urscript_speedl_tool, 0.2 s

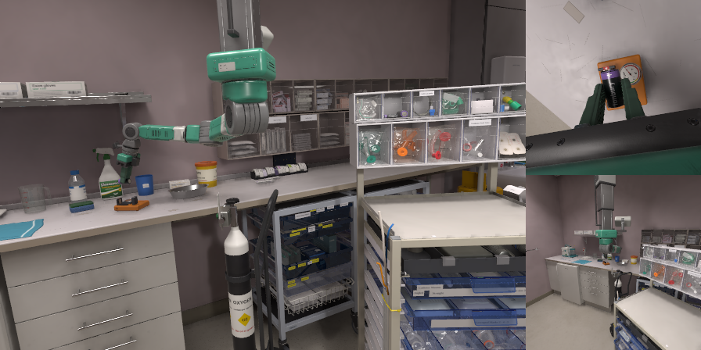R -632 242 1446, -32 94 6, 17 0 99, 24. Base. Camera 1280, -1 18 98, 100 6 0

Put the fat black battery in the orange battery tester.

speedl(in_tool([-0.056, -0.040, 0.119, 0.00, 0.00, 0.00]), a=5)
rq_move(254)
set_base([0.000, 0.000, 0.00])
